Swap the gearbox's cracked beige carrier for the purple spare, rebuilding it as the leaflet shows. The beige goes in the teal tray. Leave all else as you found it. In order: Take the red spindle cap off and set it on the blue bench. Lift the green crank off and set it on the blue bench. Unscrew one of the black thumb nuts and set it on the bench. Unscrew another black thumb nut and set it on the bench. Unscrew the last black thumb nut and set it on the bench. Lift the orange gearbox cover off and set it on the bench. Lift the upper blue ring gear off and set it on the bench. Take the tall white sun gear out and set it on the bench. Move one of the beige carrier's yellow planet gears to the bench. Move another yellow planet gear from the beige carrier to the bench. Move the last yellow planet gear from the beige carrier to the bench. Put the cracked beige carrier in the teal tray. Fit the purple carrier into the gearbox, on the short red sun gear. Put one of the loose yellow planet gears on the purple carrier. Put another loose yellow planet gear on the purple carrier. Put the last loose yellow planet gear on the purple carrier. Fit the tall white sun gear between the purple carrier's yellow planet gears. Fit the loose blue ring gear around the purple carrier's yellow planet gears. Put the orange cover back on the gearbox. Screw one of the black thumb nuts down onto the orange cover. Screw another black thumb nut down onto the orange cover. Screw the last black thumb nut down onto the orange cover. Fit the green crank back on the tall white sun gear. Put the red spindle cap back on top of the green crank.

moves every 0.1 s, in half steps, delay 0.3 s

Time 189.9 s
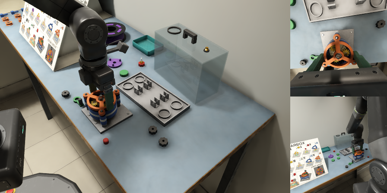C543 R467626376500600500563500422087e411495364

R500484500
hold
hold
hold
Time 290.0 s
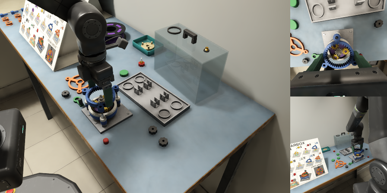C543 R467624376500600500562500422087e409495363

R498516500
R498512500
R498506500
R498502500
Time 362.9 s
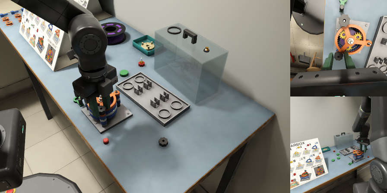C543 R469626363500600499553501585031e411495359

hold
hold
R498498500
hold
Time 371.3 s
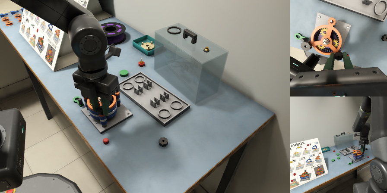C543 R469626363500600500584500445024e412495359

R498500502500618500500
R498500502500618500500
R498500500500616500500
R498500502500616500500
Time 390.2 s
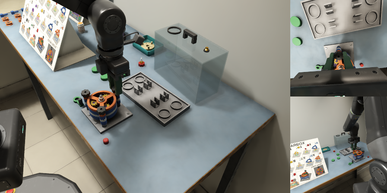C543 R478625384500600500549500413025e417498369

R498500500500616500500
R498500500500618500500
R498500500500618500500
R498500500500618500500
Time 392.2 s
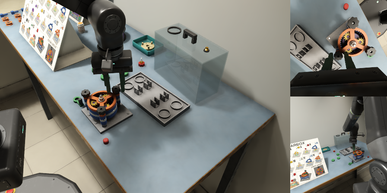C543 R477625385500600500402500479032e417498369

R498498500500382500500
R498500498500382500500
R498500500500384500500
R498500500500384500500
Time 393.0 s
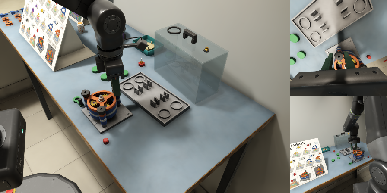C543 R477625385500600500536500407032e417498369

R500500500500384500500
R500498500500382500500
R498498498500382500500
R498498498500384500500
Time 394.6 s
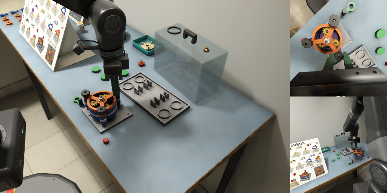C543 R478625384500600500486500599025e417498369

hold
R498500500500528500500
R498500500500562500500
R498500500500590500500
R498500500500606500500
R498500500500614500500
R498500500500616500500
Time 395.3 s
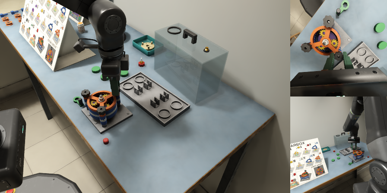C543 R478625384500600500508500600025e417498369

R498500500500618500500
R498500500500618500500
R498500500500616500500
R498500500500616500500
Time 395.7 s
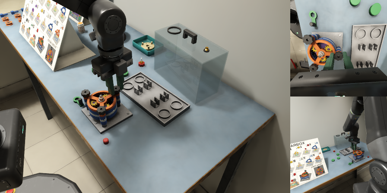C543 R478625385500600500578500563025e417498369

R498500500500618500500
R498500500500618500500
R498500500500616500500
R498500500500616500500
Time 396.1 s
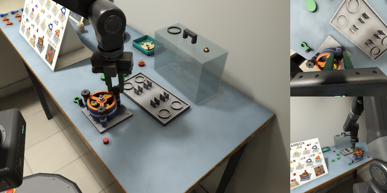C543 R478625385500600500598500481025e417498369

R498500500500618500500
R498500500500618500500
R498500500500618500500
R498500500500616500500
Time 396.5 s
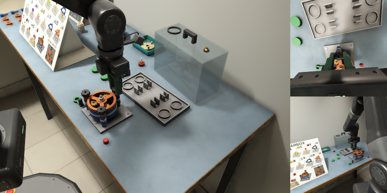C543 R478625384500600500549500413025e417498369

R498500500500616500500
R498500500500618500500
R498500500500618500500
R498500500500616500500
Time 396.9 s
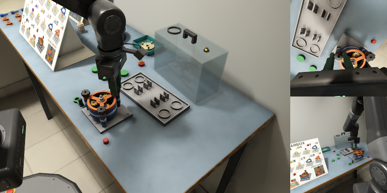C543 R478626384500600500465500406025e417498369

R498500500500616500500
R498500500500614500500
R498500500500594500500
R498500500500568500510
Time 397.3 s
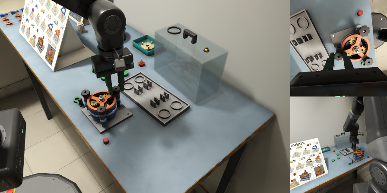C543 R478626384500600500406500466025e417498369

R498498500500536500507
R498498500500512500500
hold
R498500500500496500500
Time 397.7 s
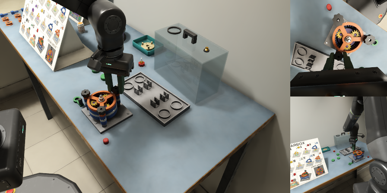C543 R478626384500600500406500533025e417499369

R498500500500470500500
R498498500500442500500
R498498500500414500500
R498498498502394500500
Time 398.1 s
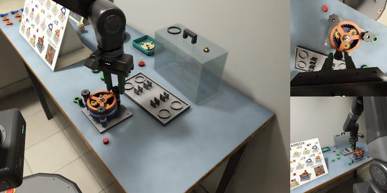C543 R478626385500600500407500537032e417499369

R498500498502384500500
R500500498500382500500
R498500500500382500500
R498498500500384500500
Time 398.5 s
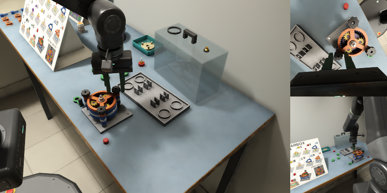C543 R477626385500600500402500479032e417498369

R498498500500384500500
R498498500500384500500
R498500500500382500500
R498500498500382500500
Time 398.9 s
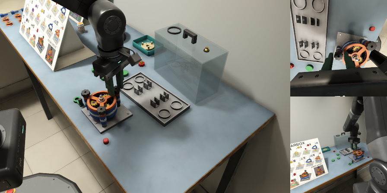C543 R477626385500600500453500412032e417498369

R498498498500384500500
R500498498500384500500
R500498500500382500500
R498500500500382500500
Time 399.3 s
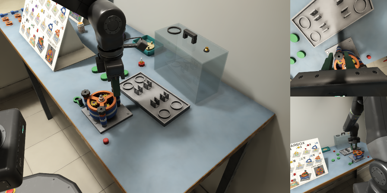C543 R477626385500600500537500407032e417499369

R498500500500384500500
R498500500500384500500
R498498500500382500500
R498498498500382500500
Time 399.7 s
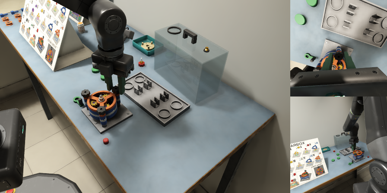C543 R478626385500600500595500468032e417499369

R498498498500384500500
R498500498502384500500
R498500500502384500500
R498498500500386500500
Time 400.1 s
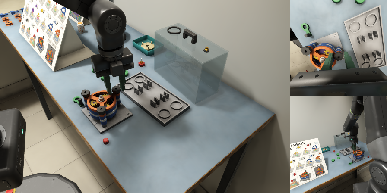C543 R477626385500600499586501551032e417499369

R498498500500406498500
R500498500500432498468
R500500498500464500500
hold
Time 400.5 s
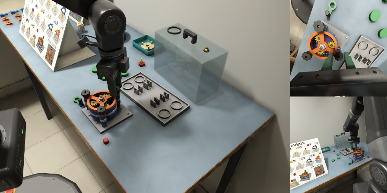C543 R477626385500600500518500598032e417499369

hold
R498498500
hold
hold
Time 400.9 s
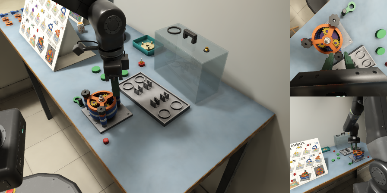C543 R478626384500600500486500599026e417499369

hold
R498498500500528500500
R498498500500560500500
R498498500500588500500
R498498500500608500500
R498498500500616500500
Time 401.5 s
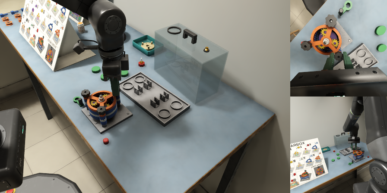C543 R478626384500600500500500600025e417499369

R498498500500616500500
R498498500500616500500
R498498500500618500500
R498498500500618500500
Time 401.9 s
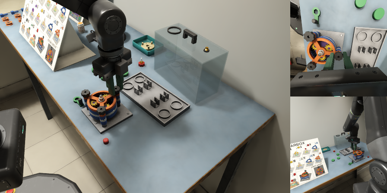C543 R478626384500600500571500570025e417499369

R498498500500616500500
R498498500500616500500
R498498500500618500500
R498498500500618500500
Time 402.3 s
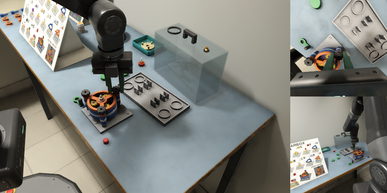C543 R478626385500600500600500492025e417499369

R498498500500618500500
R498498500500616500500
R498498500500616500500
R498498500500618500500
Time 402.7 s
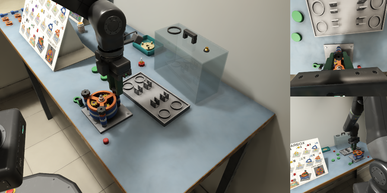C543 R478626384500600500558500419025e417499369

R498498500500618500500
R498498500500616500500
R498498500500616500500
R498498500500618500500
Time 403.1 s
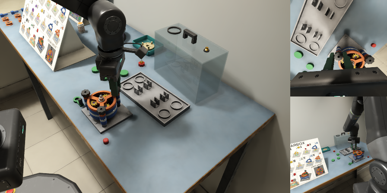C543 R478626384500600500475500403025e417499369

R498498500500618500500
R498498500500618500500
R498498500500612500500
R498498500500592500500
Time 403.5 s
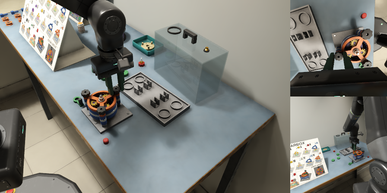C543 R478626384500600500410500456025e417499369

R498498500500568500510
R498498500500538500507
hold
hold
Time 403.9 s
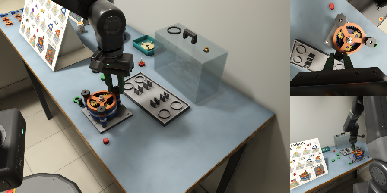C543 R478626384500600500404500528025e417499369

R498498500500494500500
R498498500500470500500
R498500500500442500500
R498500498500414500500
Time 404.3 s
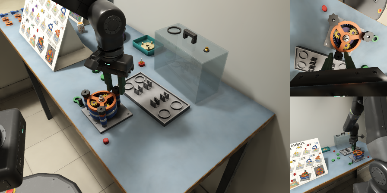C543 R478626385500600500408500538032e417499369

R498500498500394500500
R498498500500384500500
R498498500500382500500
R498498500500384500500
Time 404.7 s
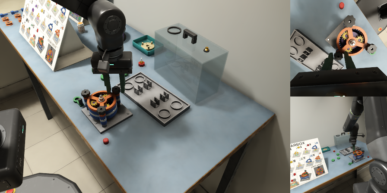C543 R477626385500600500401500490032e417499369

R498500498500384500500
R498500498500384500500
R498498500500382500500
R500498500500382500500
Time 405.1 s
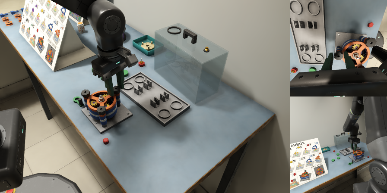C543 R477626385500600500443500418032e417498369

R500498500500384500500
R498500498500384500500
R498500498500382500500
R498498500500382500500
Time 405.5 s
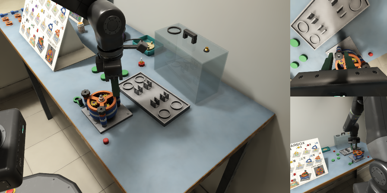C543 R478626385500600500526500403032e417498369

R498498500498384500500
R498498500500384500500
R498500498500382500500
R500500498500382500500
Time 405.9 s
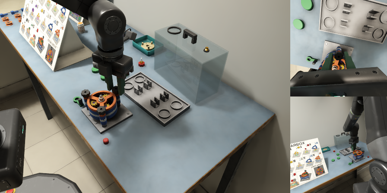C543 R477626385500600500591500457032e417499369

R498500500500384500500
R498498500500384500500
R498498500500384500500
R498498500500382500500
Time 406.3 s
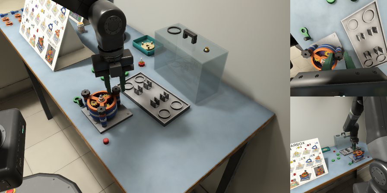C543 R478626385500600500591501542032e417499369

R498500498500386500500
R498500498502408500500
R498498500502434500468
R500498500500464498500
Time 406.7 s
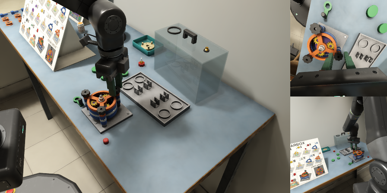C543 R477626385500600499527501596032e417499369

hold
R498498498500498500500
hold
R498498500
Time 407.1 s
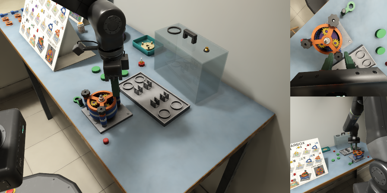C543 R478626385500600500486500599032e417499369

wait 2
R498498500500530500500
R498498500500562500500
R498498500500588500500
R498498500500606500500
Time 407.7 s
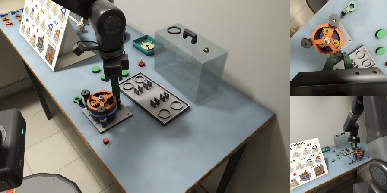C543 R478626384500600500486500599025e417499369

R498498500500614500500
R498498500500616500500
R498498500500618500500
R498498500500618500500
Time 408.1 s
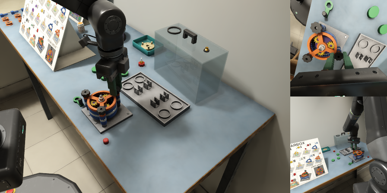C543 R478626384500600500545500589025e417499369

R498498500500616500500
R498498500500616500500
R498498500500618500500
R498498500500618500500
